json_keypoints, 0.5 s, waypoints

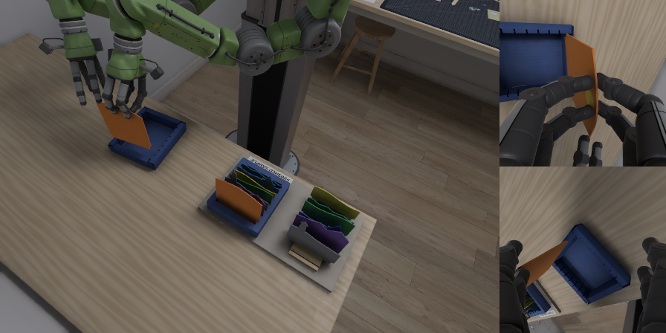R 487 -258 979, 31 35 -88, -56 -68 -47, 126, tips 19 -74 147, 18 74 147, -18 74 147, -18 -74 147. L 498 -114 1010, 37 0 -93, 92 15 37, 0, tips 18 17 147, 18 4 139, -18 6 138, -18 19 148. Base. Camera 811 417 1574, -50 -26 -82, -54 84 6
{"right": {"points": [449.8, -299.6, 1084.7, 528.1, -207.9, 1012.5, 445.8, -307.7, 944.5], "thumb": [18.9, -74.2, 147.1], "index": [18.4, 73.6, 146.9], "middle": [-18.4, 74.4, 146.9], "ring": [-18.4, -73.9, 146.7]}, "left": {"points": [453.0, -114.3, 1121.2, 507.0, -112.2, 1013.6, 488.7, -115.3, 1006.2], "thumb": [18.5, 17.4, 146.6], "index": [18.4, 3.8, 139.2], "middle": [-18.4, 6.4, 138.2], "ring": [-18.4, 19.4, 147.9]}, "base": [0.0, 0.0, 0.000]}

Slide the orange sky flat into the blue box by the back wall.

{"right": {"points": [449.8, -299.0, 1085.0, 528.1, -207.6, 1012.6, 445.8, -307.4, 944.8], "thumb": [18.8, -74.1, 147.2], "index": [18.4, 73.6, 147.1], "middle": [-18.4, 74.3, 146.9], "ring": [-18.4, -73.9, 147.2]}, "left": {"points": [453.0, -112.6, 1121.4, 507.3, -110.5, 1013.9, 488.5, -113.7, 1006.3], "thumb": [18.5, 16.2, 146.0], "index": [18.4, 7.6, 137.4], "middle": [-18.4, 9.3, 136.4], "ring": [-18.4, 14.2, 144.8]}, "base": [-0.1, 0.3, 0.000]}
